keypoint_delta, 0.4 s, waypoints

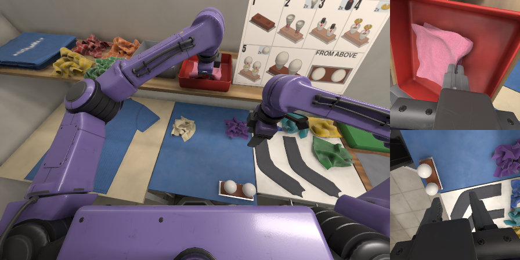R 210 417 236, 0 100 0, 19 0 98, 50. L 46 323 475, 7 88 47, -13 47 -87, 3. Base. Head 0 57. Camera 765, 0 84 54, 100 0 0

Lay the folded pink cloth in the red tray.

R500500500499499500500500499 L501500504498506487501495510 B500500500 E501500
